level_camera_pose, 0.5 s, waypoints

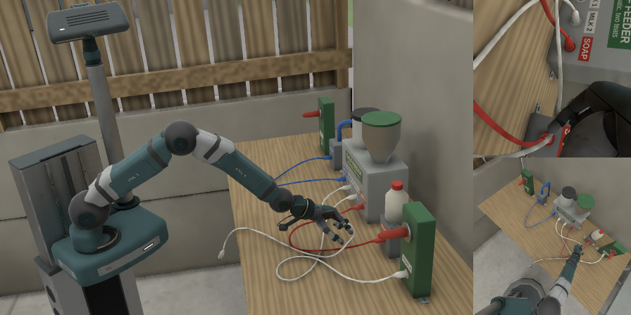R 240 880 1255, 60 65 -47, 62 0 79, 28, tips 15 17 124, 15 77 125, 6 44 73. Base. Camera 1780, -5 42 91, 99 11 0
R560720564560565453562500579028t500500500i500500500m500500500 B500500500

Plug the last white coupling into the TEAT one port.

R559717565543580458572498570026t500501500i500499500m500500501
